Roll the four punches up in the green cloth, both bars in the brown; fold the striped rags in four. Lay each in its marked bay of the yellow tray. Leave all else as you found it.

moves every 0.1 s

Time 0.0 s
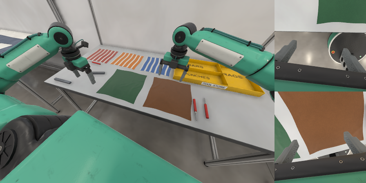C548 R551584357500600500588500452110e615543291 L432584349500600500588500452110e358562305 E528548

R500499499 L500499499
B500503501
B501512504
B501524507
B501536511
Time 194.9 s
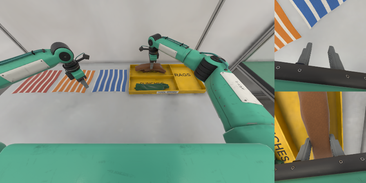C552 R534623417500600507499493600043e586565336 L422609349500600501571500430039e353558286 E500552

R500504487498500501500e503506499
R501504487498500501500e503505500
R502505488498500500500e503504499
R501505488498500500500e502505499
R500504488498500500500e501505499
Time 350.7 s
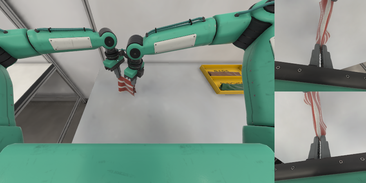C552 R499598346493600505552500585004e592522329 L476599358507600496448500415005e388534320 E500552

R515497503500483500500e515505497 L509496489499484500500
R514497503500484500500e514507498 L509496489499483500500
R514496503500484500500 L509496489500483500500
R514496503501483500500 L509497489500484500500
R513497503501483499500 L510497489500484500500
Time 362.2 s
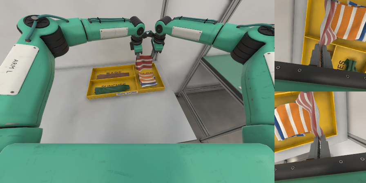C552 R532594413487595527487471595004e602536330 L506595408504595530513529405005e429532335 E500552

R498502528506500501500e482509509 L497501528506500501500e515510504
R497502525505500501500 L497502525505500500500e515510504
R498502520504500500500 L497503520504500500500
R498504516504500500500 L498505515504500501500
R498507512504500500500 L498507512
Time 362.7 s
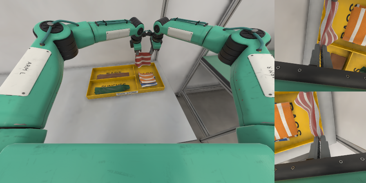C552 R532596427487593535487464592004e595539333 L505597421503593537512537408004e435535336 E500552

R499510508503500500500 L499510508503499500500
R499513505502500501500 L499513504
R499514502502500501500 L499514502502500500500
R499512501502500500500 L499512501502500500500
R500509500 L499509500
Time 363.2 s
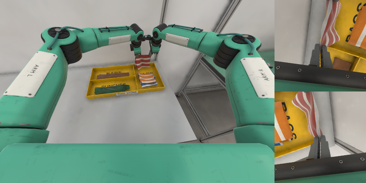C552 R531603430486591538487460591004e593544334 L504604425503591540513540409004e436540337 E500552

R500504499 L499505499
R500500499
hold
hold
hold
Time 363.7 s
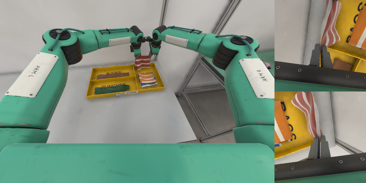C552 R531605430486591539487460591004e593545334 L504606425503591541513540409004e436541337 E500552

hold
hold
L498499499
hold
hold
hold
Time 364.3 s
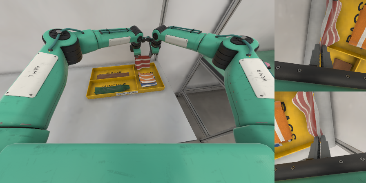C552 R531605430486591539487460591004e593545334 L504606425503591541513540409004e436541337 E500552

hold
hold
hold
hold
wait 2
R500503497 L500502497
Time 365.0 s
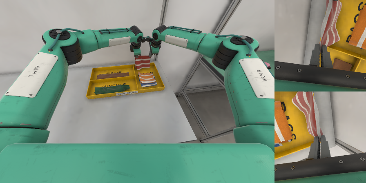C552 R531605430486591539487460591004e593545334 L504606425503591541513540409004e436541337 E500552

R501507496 L500506496
R502509496e500504500 L501509495
R501510495e500504500 L501509495
R501509494501500500500e502506500 L501509494501500501500
R503508493e504505499 L502508493
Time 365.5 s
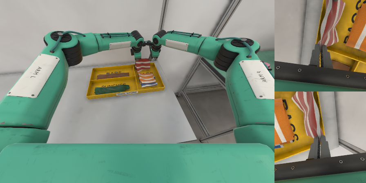C552 R532611428486591539488459590004e596547333 L505612422502591541512541410004e435543337 E500552

R504506491501500500500 L504506492501500500500
R505504490502500500500 L504504491
R505502490 L504502489502500500500
R505501489502500500500 L505501489e501496499
R505500489 L505501490502500500500
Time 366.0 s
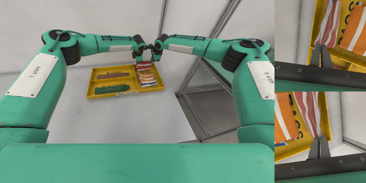C552 R535613423486590542488456589004e602546331 L508614418503590544512543411004e434542337 E500552

R505500489502500501500 L505500490502500501500
R505501490502500501500 L504501489502500501500
R505501489502500500500 L505501489502500500500
R504501489502500500500 L504501489502501500500
R503502489502500500500 L503502488502501500500
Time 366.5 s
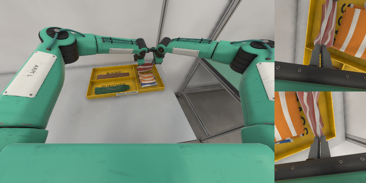C552 R538615418485588545488453587004e609546328 L510615412502588548511547412004e433540337 E500552

R503504488503500500500 L503503487503500500500
R502504486503500500500 L502505487503499501500
R502505485503500501500e508500496 L501505486503500501500
R501506486503500501500 L501506486503500500500
R500506486503500500500 L500506487503500500500
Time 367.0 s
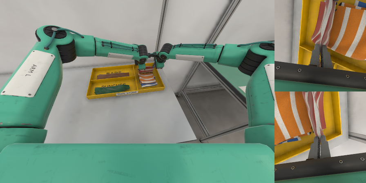C552 R539618411484585550489448585004e615545325 L511618406502585553511552415004e432539337 E500552

R500507486503500500500 L500506487503500501500
R500507488503500500500 L500506487503500501500e502499500
R501506489503500500500 L501506488503500500500e502499500
R500506490503500501500 L501506489503500500500
R499506490504500501500 L500507490503500501500
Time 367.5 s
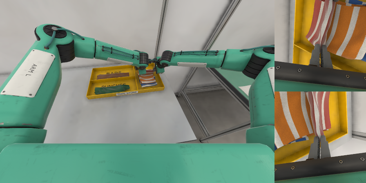C552 R539622405484582555489443581004e619547323 L512622400501582557511557419004e432538337 E500552

R500506490504500500500 L499507491504500501500
R500507491504500500500 L500507491504500500500
R500507491504500500500 L500507491503500500500
R500507491504500501500 L500507491503500501500
R500506492503500501500 L500506492504500501500
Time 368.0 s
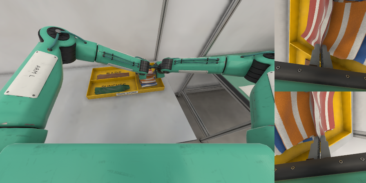C552 R540626401483577561490437577004e622551321 L512627395500578563510562423004e432539337 E500552

R499505492503500500500e500504500 L500505493503500500500
R499502495502500500500 L499503495502500500500
hold
hold
hold
hold
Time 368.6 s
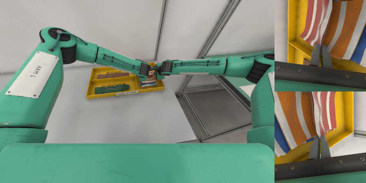C552 R540627399483576562490436576004e623552320 L512628394500576565510564424004e433540337 E500552

R499498497500500500510 L499498498500500500504
R500498496500500500508 L499498496500500500507
R500497496 L500497495
R500496496499500499500 L500496496499499500500
R500495496498500499500 L499495496498499499500
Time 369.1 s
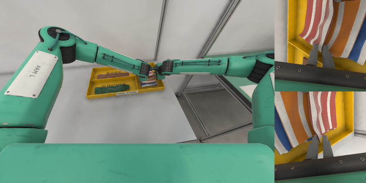C552 R540626398483577562490437577012e624551320 L512627392499577564510564423011e433539337 E500552

R500495495497500500500 L499494496497500499500
R500491493495500500503 L500491494495501499500e499492499
R500487492493500499500 L501487491493500499503e499491499
R500484491492500498500 L501485490491500499500e495492498
R500483490490500498506 L500484489490500498508
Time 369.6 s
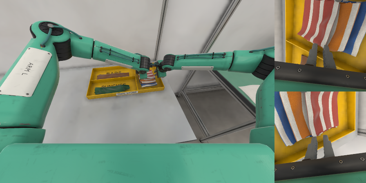C552 R540621394485584552489446584021e623545320 L513621389501584554511553416020e431535336 E500552

R500483488490500498500 L501482489490500498500
R501482487490499498513 L501482487490500499513
R502480484489499498500 L501480484490500499500
R502478481488500498513 L501478481489500498513
R501478479489501498500 L497479478488500498500
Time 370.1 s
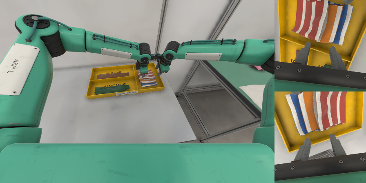C552 R541610386487593533487465593047e624538318 L513611380503593536513535407046e426531335 E500552

R499481478489501498508 L491481477489501498508e487492496
R497486478491501498500 L484486477491501499500
R496491478493502498509 L477490477493501500509
R495494477495502498500e497492500 L472494476494501501500
R493495475495502498507 L468495475495502501508
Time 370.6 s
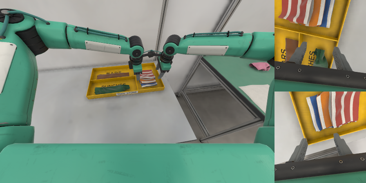C552 R540604374491598520489479597071e623533317 L502605368504598521511521403071e414527331 E500552

R493496474495502498500 L465496475495502501500
R493496475496502498508 L464497475495502501507e466499487
R493497475496502498500 L464499476496502501500e466498485
R493498475496502499507 L464499476496501501507e467500484
R493498475496503499500 L463498476496502501500e466501482
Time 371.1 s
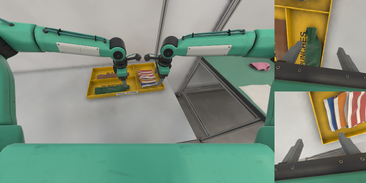C552 R536603360494599513493487599086e622530317 L483604355504599513507513401085e395526323 E500552

R493498474496503498507 L463498477496502501508e468502481
R493498473496502498500 L464498477496502502500e469504481
R493498474496502498507 L464498477495502502507e469503479
R493498474496502499500 L464498477495502501500e470503477
R493498474496502499506 L465499478496502501505
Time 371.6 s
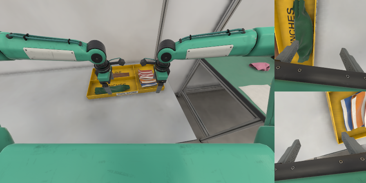C552 R532603346498600506497494600106e620527318 L463603342502600505503505400105e377527311 E500552

R494498476496502499500 L469499480497502502500
R496499479497502499503 L473498483497501502503
R497499483498501499500 L478498486497501501500
R497499487498501499500 L483499489498501501500
R498499490 L489499492
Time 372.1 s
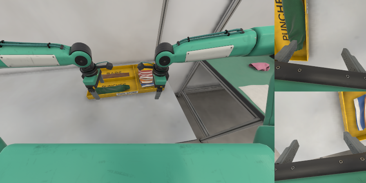C552 R530602338500600501500499600109e618526319 L451603335501600501500501400108e365530300 E500552

R499499493499500500500 L493499495499500501500
L497499497
hold
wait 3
L501499499
L502500499
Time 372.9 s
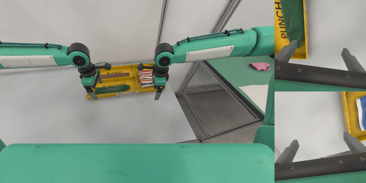C552 R529602336500600500500500600109e618526319 L449603334500600500500500400108e364531298 E500552

hold
hold
hold
hold
hold
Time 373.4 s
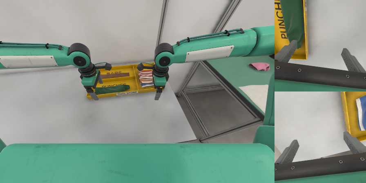C552 R529602336500600500500500600109e618526319 L449603334500600500500500400108e364531299 E500552

hold
hold
hold
hold
hold
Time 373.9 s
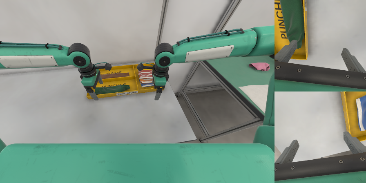C552 R529602336500600500500500600109e618526319 L449603334500600500500500400108e364531299 E500552

done
